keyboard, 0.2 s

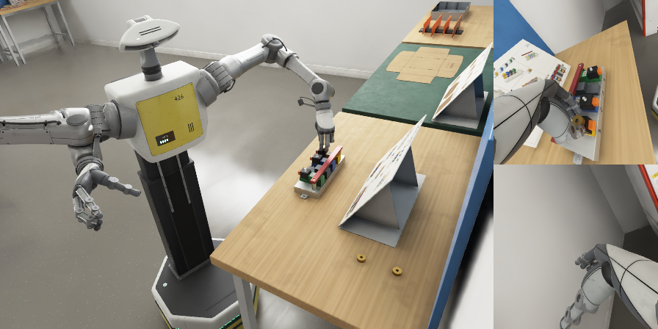R -352 508 620, 84 31 -44, -41 -17 -90, 104, tips 9 -10 133, 25 112 135, 7 113 135, -11 113 131. L 225 841 1283, -1 100 1, -7 -1 100, 20, tips 15 -32 134, 25 -67 136, 7 -70 136, -11 -44 71. Base. Camera 935, -6 57 82, 99 11 0

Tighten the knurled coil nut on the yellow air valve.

L> d1 e22 x18 thumb 1 -7 -3 index 0 4 -2 middle -1 4 -2 ring 0 0 -1
